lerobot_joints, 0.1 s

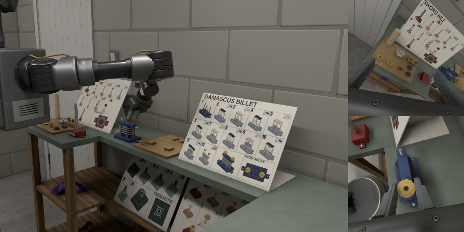R joints 98 48 -108 102 -41 18 -108, 564 -201 941, 13 61 -78, 98 -21 0, 30. L joints 34 147 -40 144 -5 12 -32, 350 426 1176, 73 -23 -64, 2 -93 36, 110. Torso joints 697. Base. Camera -618 -1226 1306, 81 54 -23, 56 -83 1
{"right_j1.pos": 98.5, "right_j2.pos": 48.3, "right_j3.pos": -107.6, "right_j4.pos": 101.7, "right_j5.pos": -41.4, "right_j6.pos": 17.9, "right_j7.pos": -108.0, "right_grip.pos": 28, "left_j1.pos": 33.5, "left_j2.pos": 146.7, "left_j3.pos": -40.3, "left_j4.pos": 143.8, "left_j5.pos": -4.9, "left_j6.pos": 12.3, "left_j7.pos": -32.2, "left_grip.pos": 100, "t1.pos": 696.9, "forward.pos": 0.0, "left.pos": 0.0, "turn_left.pos": 0.0}

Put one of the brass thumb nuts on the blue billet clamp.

{"right_j1.pos": 97.9, "right_j2.pos": 48.3, "right_j3.pos": -107.7, "right_j4.pos": 101.4, "right_j5.pos": -41.1, "right_j6.pos": 17.7, "right_j7.pos": -108.5, "right_grip.pos": 0, "left_j1.pos": 33.5, "left_j2.pos": 146.7, "left_j3.pos": -40.3, "left_j4.pos": 143.8, "left_j5.pos": -4.9, "left_j6.pos": 12.3, "left_j7.pos": -32.1, "left_grip.pos": 100, "t1.pos": 696.9, "forward.pos": 0.0, "left.pos": 0.0, "turn_left.pos": 0.0}
